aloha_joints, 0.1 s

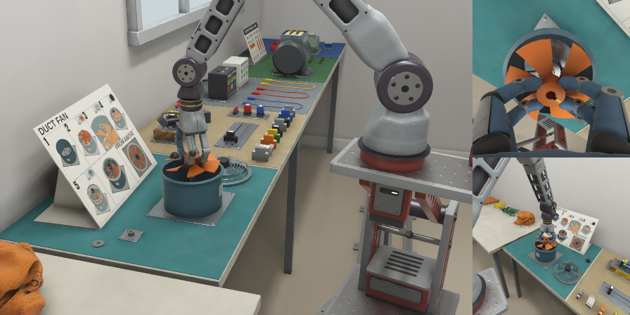R joints 70 38 111 0 30 56, 409 -489 134, 0 -1 -100, -59 -81 1, 23, tips 18 -20 130, 18 19 130, -18 18 130, -18 -20 130. Torso joints 501. Base. Camera 1486 264 713, -80 -45 -40, -50 87 0
[1.222, 0.666, 1.946, -0.004, 0.522, 0.978, 0.18, 0.018, -0.020, 0.130, 0.018, 0.019, 0.130, -0.018, 0.018, 0.130, -0.018, -0.020, 0.130, 0.501, 0.000, 0.000, 0.000]

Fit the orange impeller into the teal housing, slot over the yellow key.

[1.220, 0.670, 1.946, -0.006, 0.518, 0.972, 0.07, 0.018, -0.017, 0.129, 0.018, 0.012, 0.127, -0.018, 0.013, 0.127, -0.018, -0.013, 0.128, 0.501, 0.000, 0.000, 0.000]
